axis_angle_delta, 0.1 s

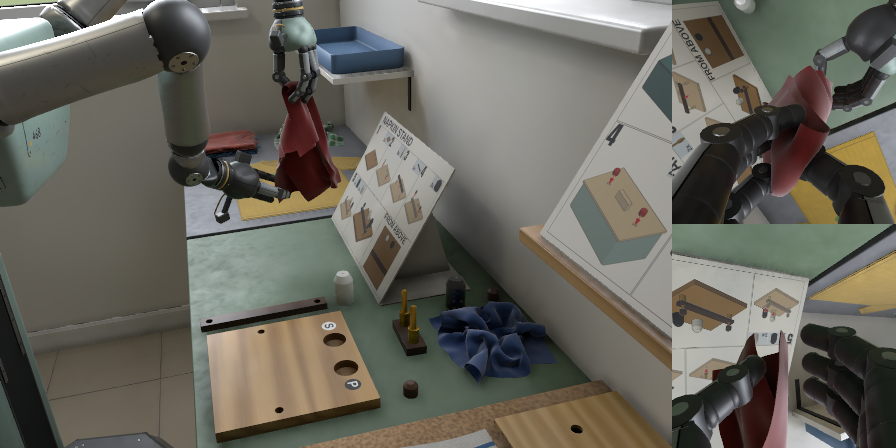R 516 168 159, 67 54 -50, -63 78 0, 26, tips 0 -23 145, 23 21 147, 0 21 147, -23 21 147. L 581 139 376, 4 -8 -100, -91 40 -7, 0, tips 0 5 144, 23 5 144, 0 -11 149, -23 4 144. Base. Camera 561 -1077 662, 6 90 -43, 99 -9 -6

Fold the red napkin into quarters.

right position: 0.0 0.0 0.0; gripper: 1.7; thumb: 0.0 0.5 0.0; index: 0.0 -0.5 0.0; middle: 0.0 -0.4 0.0; ring: 0.0 -0.5 0.0
left position: 0.0 0.0 0.0; gripper: 0.0; thumb: 0.0 -0.9 -0.4; index: 0.0 0.0 0.1; middle: 0.0 1.4 -0.6; ring: 0.0 0.0 0.0
base: 0.0 0.0 0.0
